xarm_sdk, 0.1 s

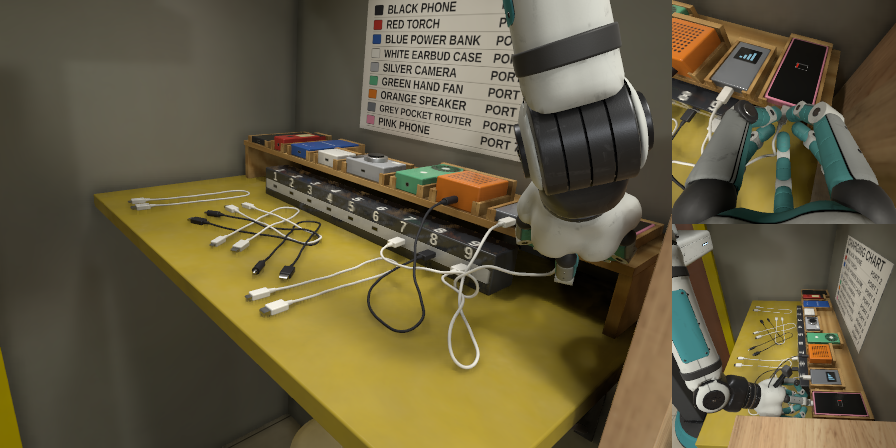R 567 -383 116, 79 24 -56, -23 -73 -64, 22, tips 0 -19 146, 17 -6 146, 11 15 146, -13 16 146, -19 -6 146. Base. Camera 28 -582 300, 62 71 -34, 77 -64 5
arm.set_servo_cartesian([567.3, -382.7, 116.2, -131.1, -31.7, -48.6])
arm.set_gripper_position(119)
arm.move_thumb(0.0, -18.8, 146.3)
arm.move_index(17.3, -5.6, 146.3)
arm.move_middle(10.7, 14.7, 146.3)
arm.move_ring(-12.7, 15.9, 146.4)
arm.move_little(-19.2, -5.6, 146.3)
base.move(0.0, 0.0, 0.0)

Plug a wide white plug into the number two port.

arm.set_servo_cartesian([555.0, -383.3, 125.4, -135.9, -31.2, -49.6])
arm.set_gripper_position(154)
arm.move_thumb(0.0, -22.1, 146.3)
arm.move_index(20.7, -7.1, 146.3)
arm.move_middle(13.2, 17.7, 146.4)
arm.move_ring(-13.7, 17.5, 146.5)
arm.move_little(-21.0, -7.0, 146.3)
